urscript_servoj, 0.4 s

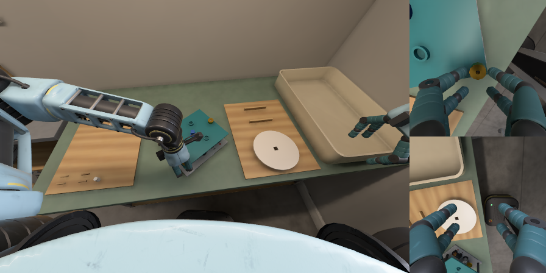R joints 131 102 -105 124 -83 115 24, 315 -422 1038, 0 -1 -100, -100 -1 0, 63, tips 19 -40 131, 19 40 131, -19 40 131, -19 -40 131. L joints 101 41 -106 136 -91 78 -54, 301 97 898, 0 1 -100, -84 -53 0, 31, tips 18 23 131, 19 -24 131, -19 -23 131, -19 23 131. Torso joints 663. Base. Camera 123 2 1350, 55 2 -84, 4 -100 0
servoj([2.2887, 1.7764, -1.8357, 2.1648, -1.4402, 2.0125, 0.4240]) # right
rq_move(110) # right
set_thumb([0.019, -0.040, 0.131]) # right
set_index([0.019, 0.040, 0.131]) # right
set_middle([-0.019, 0.040, 0.131]) # right
set_ring([-0.019, -0.040, 0.131]) # right
servoj([1.7541, 0.7120, -1.8559, 2.3717, -1.5902, 1.3626, -0.9352]) # left
rq_move(185) # left
set_thumb([0.018, 0.023, 0.131]) # left
set_index([0.019, -0.024, 0.131]) # left
set_middle([-0.019, -0.023, 0.131]) # left
set_ring([-0.019, 0.023, 0.131]) # left
set_torso([0.663])
set_base([0.000, 0.000, 0.0000])

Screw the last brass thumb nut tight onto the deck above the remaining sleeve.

servoj([2.2908, 1.7732, -1.8334, 2.1627, -1.4369, 2.0157, 0.4257]) # right
rq_move(108) # right
set_thumb([0.019, -0.041, 0.131]) # right
set_middle([-0.019, 0.041, 0.131]) # right
servoj([1.7489, 0.6453, -1.8385, 2.3680, -1.5857, 1.3570, 0.2214]) # left
set_torso([0.661])
